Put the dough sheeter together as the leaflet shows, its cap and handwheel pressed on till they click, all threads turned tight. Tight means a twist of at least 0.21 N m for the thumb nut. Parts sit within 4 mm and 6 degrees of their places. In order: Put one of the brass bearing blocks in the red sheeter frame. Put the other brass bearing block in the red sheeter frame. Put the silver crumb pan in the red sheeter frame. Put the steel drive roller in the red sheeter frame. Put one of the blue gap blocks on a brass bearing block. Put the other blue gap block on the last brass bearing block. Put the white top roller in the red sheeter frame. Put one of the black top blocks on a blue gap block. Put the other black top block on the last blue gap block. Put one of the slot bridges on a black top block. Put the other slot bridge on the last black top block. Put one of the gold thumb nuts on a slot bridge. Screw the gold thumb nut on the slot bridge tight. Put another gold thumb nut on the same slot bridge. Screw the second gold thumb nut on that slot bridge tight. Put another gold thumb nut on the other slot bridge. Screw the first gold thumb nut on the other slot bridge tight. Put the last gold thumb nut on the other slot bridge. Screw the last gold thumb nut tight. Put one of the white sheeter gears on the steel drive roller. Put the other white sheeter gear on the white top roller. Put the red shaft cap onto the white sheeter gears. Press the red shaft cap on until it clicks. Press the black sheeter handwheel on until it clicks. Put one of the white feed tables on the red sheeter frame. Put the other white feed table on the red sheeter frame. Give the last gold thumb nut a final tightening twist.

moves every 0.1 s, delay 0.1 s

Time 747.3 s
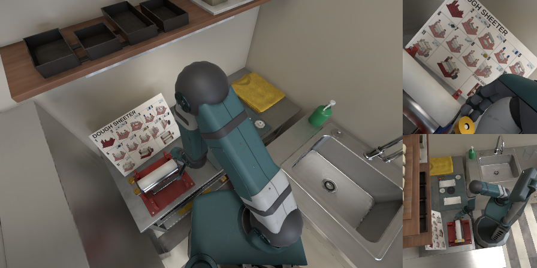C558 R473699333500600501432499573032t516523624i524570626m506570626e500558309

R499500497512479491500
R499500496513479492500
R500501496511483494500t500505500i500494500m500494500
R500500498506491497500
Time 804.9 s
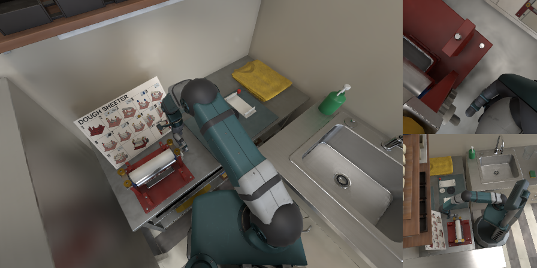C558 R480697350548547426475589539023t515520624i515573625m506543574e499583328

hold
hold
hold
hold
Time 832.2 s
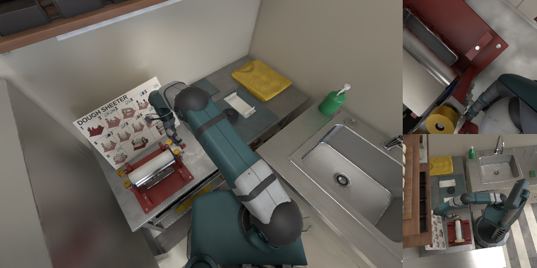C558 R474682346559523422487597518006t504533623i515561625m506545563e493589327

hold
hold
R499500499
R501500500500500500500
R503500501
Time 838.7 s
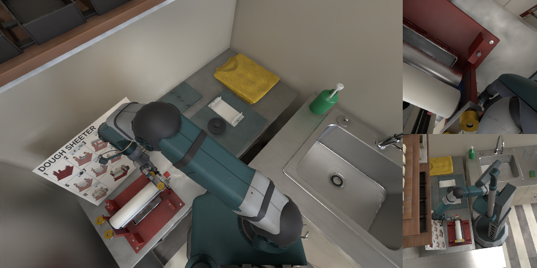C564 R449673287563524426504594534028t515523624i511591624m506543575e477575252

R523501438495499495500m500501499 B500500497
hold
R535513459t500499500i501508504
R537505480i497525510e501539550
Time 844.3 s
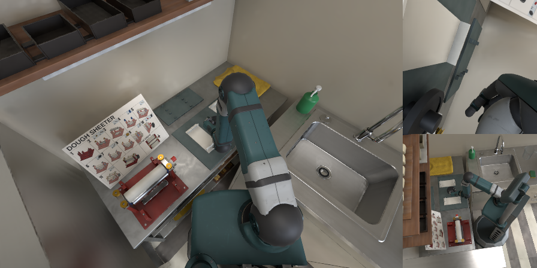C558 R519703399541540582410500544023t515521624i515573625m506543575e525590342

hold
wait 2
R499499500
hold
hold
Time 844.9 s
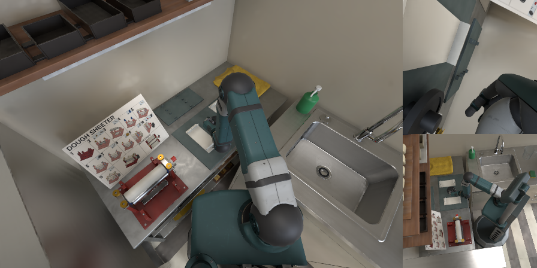C558 R518703399540541582410500544023t515521624i515573625m506543575e525589342

hold
R504511506500501500500
R507521512500502500500
R507523513500502500500
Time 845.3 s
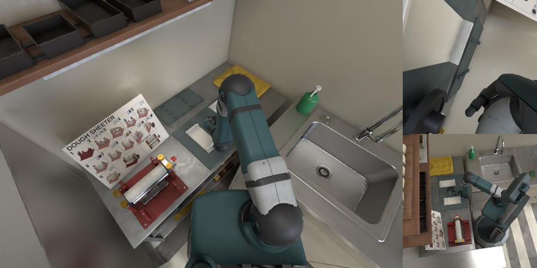C558 R519706401541541582411500545023t515521624i515573625m506543575e525591342

R506520511500502500500
R505515507
R503510505
hold
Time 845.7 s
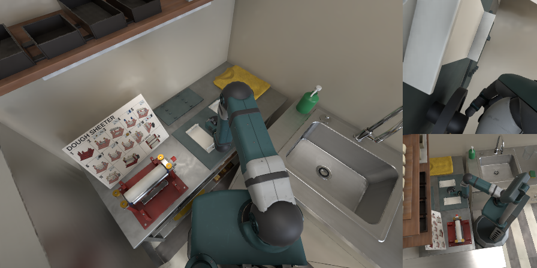C558 R522714405543540581412500547023t515521624i515573625m506543575e527600345

hold
R500500499t500505500i499495500
hold
Ri500495500
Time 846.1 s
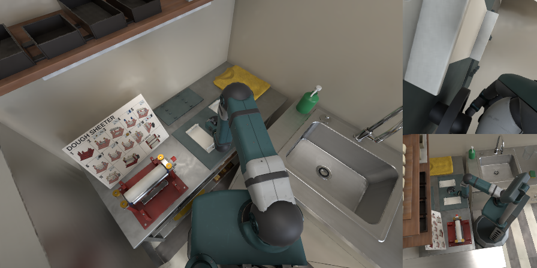C558 R522714406543540581412500547019t515523624i515571626m506543574e527601345

Rt500504500i500494500
Rt500504500i500494500
Rt501503499i501496499
Rt501510497i502489496m500500497
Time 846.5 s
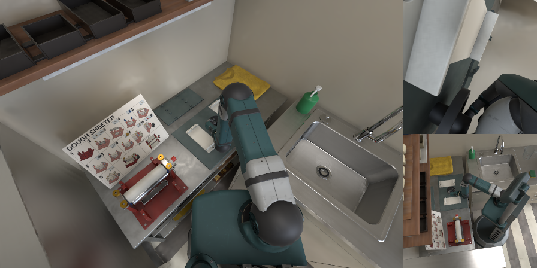C558 R522714406543541581412500547015t515526625i515567626m506543574e527601345

Rt502517495i503483494
Rt502519494i503482494m500500497
Rm500500497
Rm500500497
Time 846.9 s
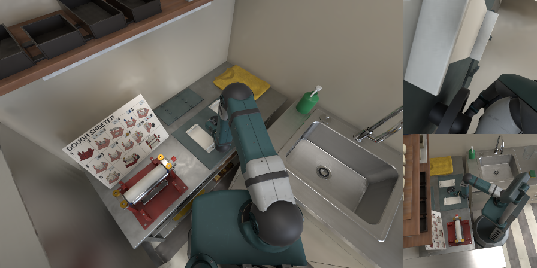C558 R522714406543540581412500547013t515527624i516565625m506543571e527601345

Rm500500497
Ri502482494m500500497
R500499500
R500493500m500500497
R499486499499500501500
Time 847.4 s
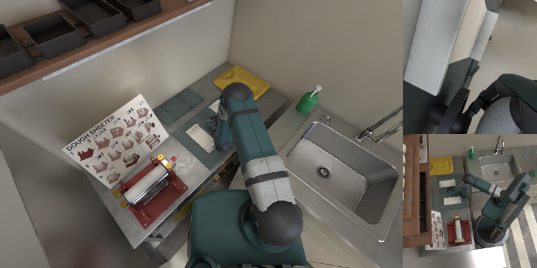C558 R522714406543541581412500547013t515527624i516565625m506544567e527601345

R492477495492500503500m500500497
R484474489484500506500
R477481484477501507500
R472492482473503508500m500502499
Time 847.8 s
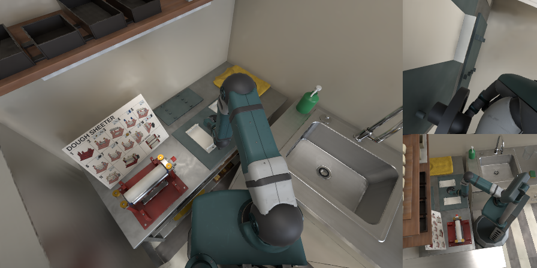C558 R518707403541552575412502547013t516527624i516565625m506544564e525588341

R470497481471504507500
R470499480470506505500
R470499480470507503500
R470499479470508501500
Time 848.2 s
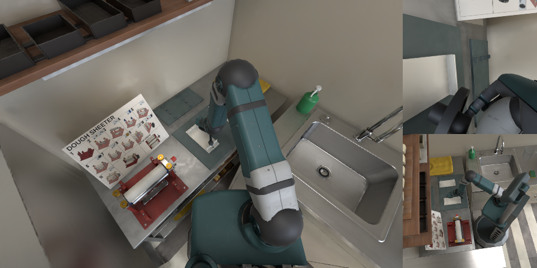C558 R506706393539581544414514550014t516527624i516565625m506545563e521573333

R471499479471510499500
R472500478471511497500
R472501477472511494500
R473501477473511492500
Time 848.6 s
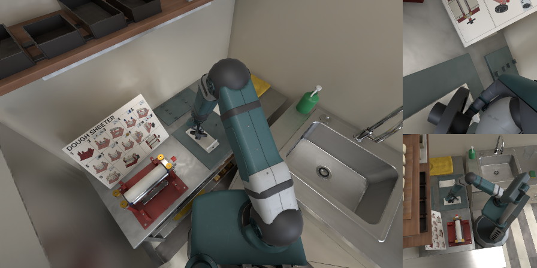C558 R495706382543590500422537550014t516527624i516565625m506545563e514571330

R475502477474512490500
R477502476475513487500
R478503475476512485500
R480504474478512483500
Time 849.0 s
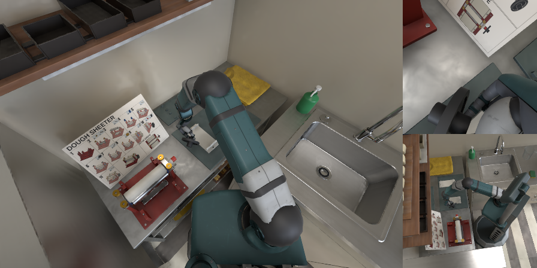C558 R484706370552575458438566543014t516527624i516565625m506545563e506582331

R483504473479511481500
R485506474481510480500
R486514477484509480500
R489519480487507482500
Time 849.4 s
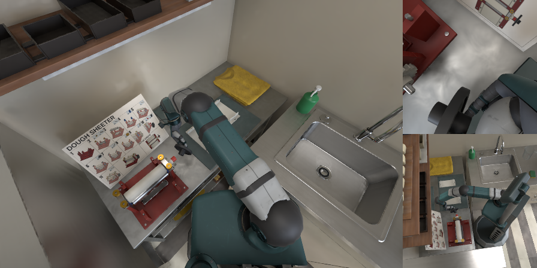C558 R476707358559542431466590526014t516527624i516566625m506545563e496602332

R495513488492504489500
R500504496
hold
hold
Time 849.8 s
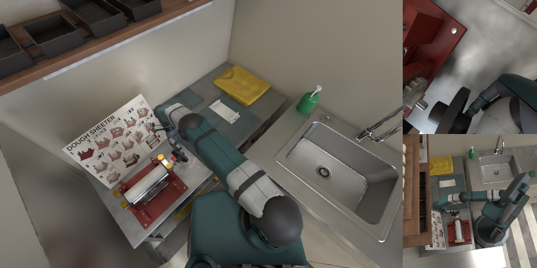C558 R473712352559522423484597516014t516527624i516566625m506545563e493621331

R500500501
hold
R498500498500499500500
R495499494500498500500
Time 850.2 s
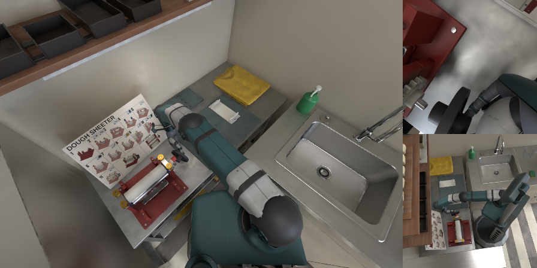C558 R473712352559523423484597516014t516527624i516566625m506545563e493621331

R493499493500498500500
R493500494500498500500
R497500496
R502500497
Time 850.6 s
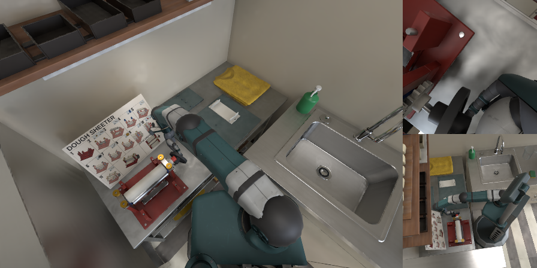C558 R470712349562523425484597516014t516527624i516566625m506545563e491620329

R504501497
R505501497
R504501498
R504501498
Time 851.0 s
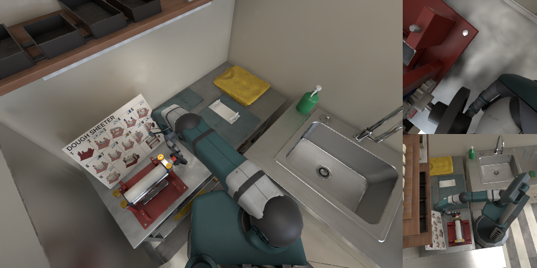C558 R471712348562523425484597516014t516527624i516566625m506545563e491618329

R504500497
R504500496
R504501496
R504501496
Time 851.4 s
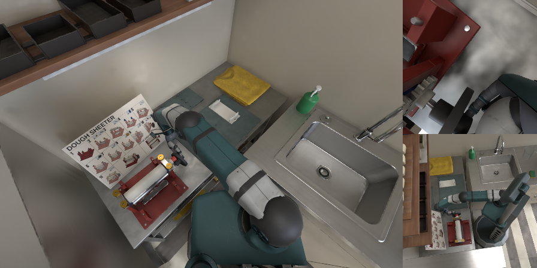C558 R473712347562523425484597516014t516527624i516566625m506545563e491616329

R502501497
R500500497
R499500497
hold
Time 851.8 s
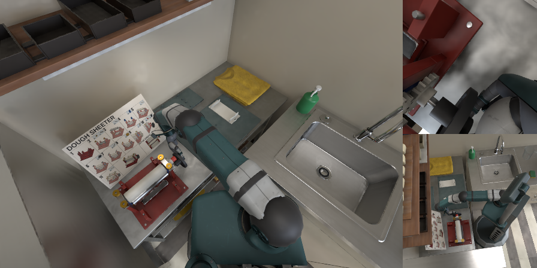C558 R474713346562523425484597516014t516527624i516565625m506545563e491615329

hold
hold
R498500497t503528490i504473489m500499501
R496500496500499500500t504535485i506466484
R496499495t504536485
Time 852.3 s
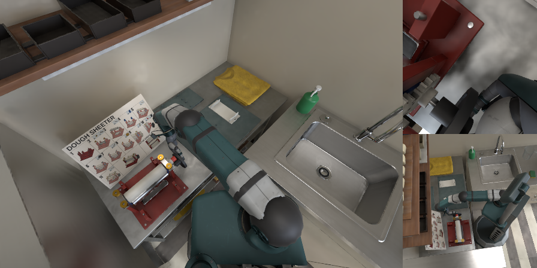C558 R473713345562523425484597516013t516527624i516565625m506545563e491615329

R496499495500499500500i506466484
R496500495500499500500m500501499
R496500495500499500500
R497500497500499500500
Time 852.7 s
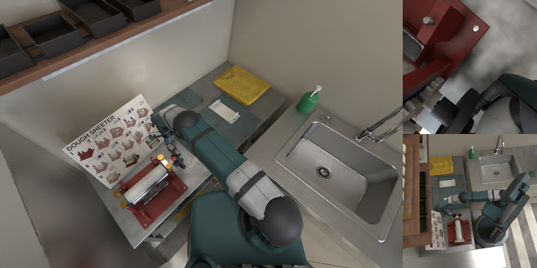C558 R472713344563523426484597516013t516528624i515565625m506545563e489614328

hold
hold
R500500500t505533487i506468486
R502500501500500500500t504528490i505473489
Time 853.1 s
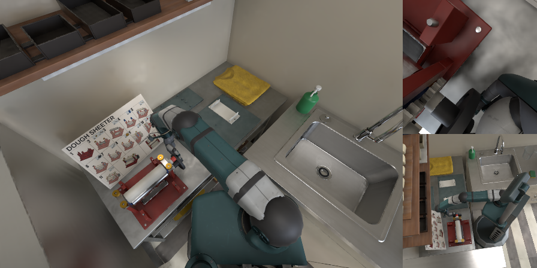C558 R471713343563523426484597516013t515528624i515565625m506545562e489615328

R501499501t503524492i504476492
Rt502521493i503479493
Rt502519494i503480493
R500500500500500500500t502518495i503481494
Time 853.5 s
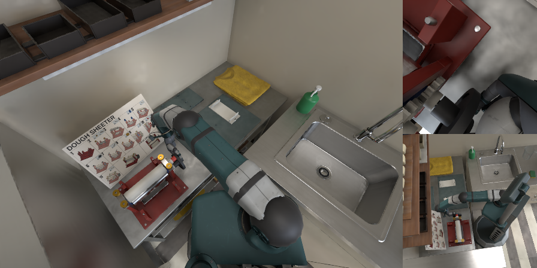C558 R472713344563522426484597516013t516528624i515566625m506545562e489615328

Rt501513497i502486496
Rt500505499i500495499
Rt500499500i500501500
Rt500498500i500503500
Rt500496500i500505500
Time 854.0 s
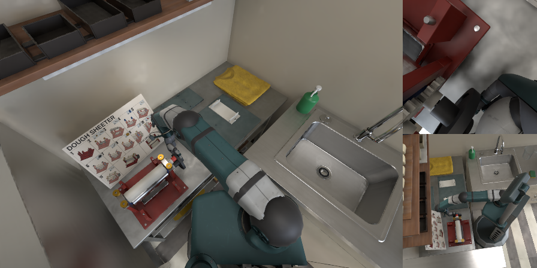C558 R472713344563522426484597516015t516526624i515567625m506545562e490615328

Rt500494500i500507500m500499505
Ri500504500m500499506
Rt500497500m500500506
Rm500500506
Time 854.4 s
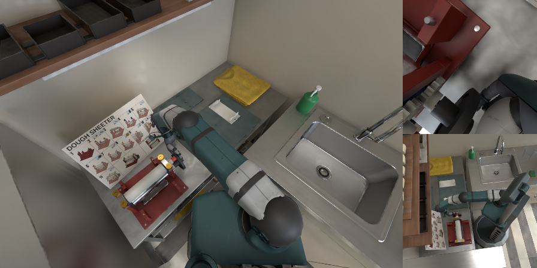C558 R472713344563522426484597516024t515521624i515574625m506544566e489615328

R503500503500501500500m500499505
R507500507500502500500m500500502
R512500512500504500500t500501500m500500502
R515500515500505500500
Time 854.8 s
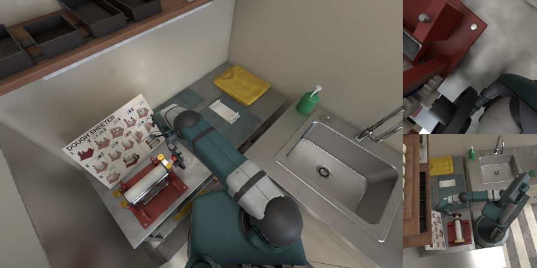C558 R473713345562522425484597516024t515520624i515574625m506544572e491615329

R511500510
R504500503500501500500
hold
hold
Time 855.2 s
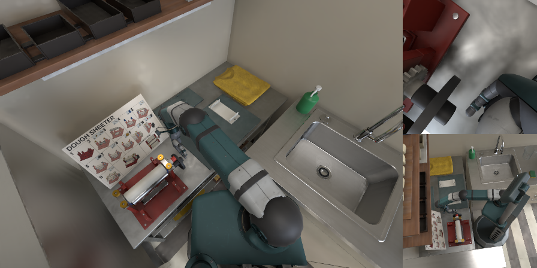C558 R478713349558522422485597516023t516521624i515574625m506544574e494616332

hold
hold
R501496519506500507500t500502500i501498500
R503492539511499513500t500506499i501493499m500500499
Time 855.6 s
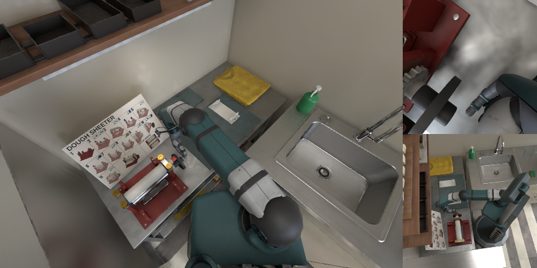C558 R477713349558522422485597516023t516521624i515574625m506544574e494616332

R506491546513498515500t500504500i500495500m500500501
R506492545514498514500t499503500i499496500
R506492544514498513500t499502501i499497501
R508492543515497512500t500503500i500496500
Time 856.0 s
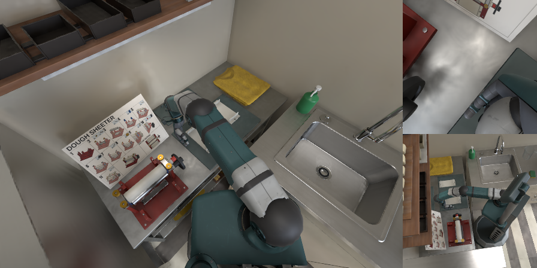C558 R479711368553547430465588533016t515525624i515569625m506544574e500608336

R510492543515497511500t500504500i500496500
R511492542515497510500t500502500i500497499
R512493542516497509500t501506499i501493498m500500498
R512494539515497508500t500501500i500498500m500499500
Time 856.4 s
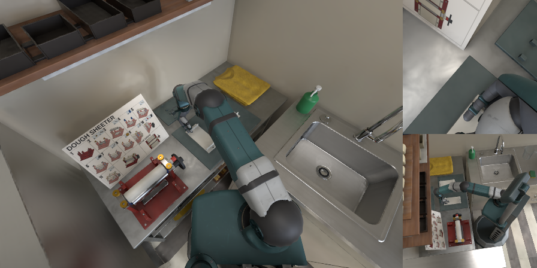C558 R483708387546570445450572549011t515529624i515564625m506544574e507601338

R508495524510498505500t500505499i500495499m500500499
R503499508t500501501i500501501m500500501
Rt500504499i500497499m500500499
Rt500498501i500502501m500500501
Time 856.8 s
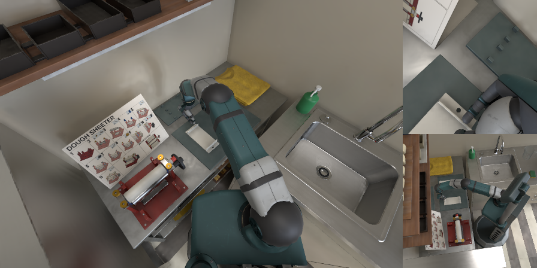C558 R486707399542580457444560557004t515533624i516560625m506544574e511598339

R500502499t500499501
R500512499500499500500
R500524499
R500529500
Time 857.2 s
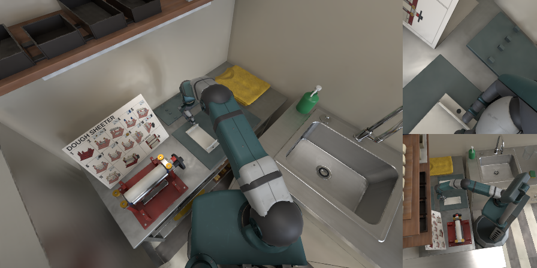C558 R486709399542580458444560557006t515532625i516562625m506543574e511599340

R500526500
R500519499
R500512499500500500500
R500505500
